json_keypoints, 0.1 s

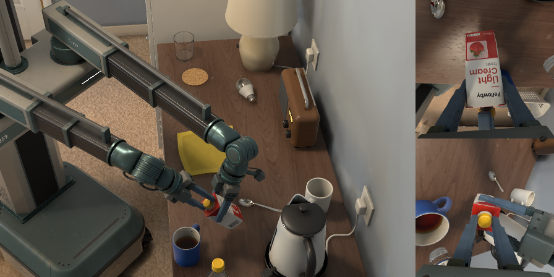R 756 10 937, 37 51 -78, 37 69 63, 26. L 773 34 893, -17 -22 -96, 81 -58 -1, 54. Camera 1425 -798 2302, -44 53 -73, 77 63 0
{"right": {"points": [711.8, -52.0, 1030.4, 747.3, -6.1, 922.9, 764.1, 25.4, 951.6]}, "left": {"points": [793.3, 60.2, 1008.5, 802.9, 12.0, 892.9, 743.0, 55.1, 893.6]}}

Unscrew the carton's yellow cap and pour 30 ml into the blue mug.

{"right": {"points": [711.9, -52.8, 1030.3, 757.0, 0.2, 932.0, 755.3, 17.2, 942.5]}, "left": {"points": [792.8, 59.7, 1008.7, 801.6, 12.8, 893.0, 743.4, 54.6, 893.8]}}
